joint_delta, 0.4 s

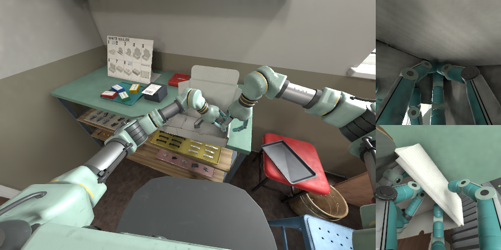R joints 89 36 -85 99 -120 101 19, 522 -136 62, 6 17 -98, -97 -21 -9, 42, tips 0 -30 146, 22 13 146, -27 15 146. L joints 63 10 -60 75 -122 77 87, 576 -121 16, 8 -71 -70, 56 61 -55, 0, tips 0 4 144, 4 -4 147, -5 -4 147. Torso joints 255. Base. Head 7 46. Camera 105 9 491, 69 8 -72, 12 -99 0

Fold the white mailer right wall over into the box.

R499501500498500501500521t500490501i511507501m494503501 L499503499499500502499552t500472477i462523458m539523458 B500500500
